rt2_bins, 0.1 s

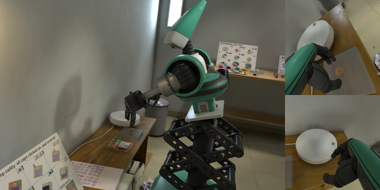R 391 -416 206, 22 37 -90, 85 -53 -1, 28, tips 15 17 124, 15 77 125, 6 43 74, -10 41 66, -22 39 59. L 463 -209 91, -1 2 -100, -22 98 2, 46, tips 15 -16 124, 24 -78 125, 7 -78 125, -10 -40 66, -21 -39 60. Base. Camera -69 1556 831, 25 -93 -27, -95 -29 10

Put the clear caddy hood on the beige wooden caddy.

0 128 128 128 128 128 128 180 128 128 128 128 128 128 128 128 128 128 128 128 128 128 128 128 128 121 128 128 128 154 128 128 128 128 129 128 128 129 128 128 128 128 128 128 128 128 128 128
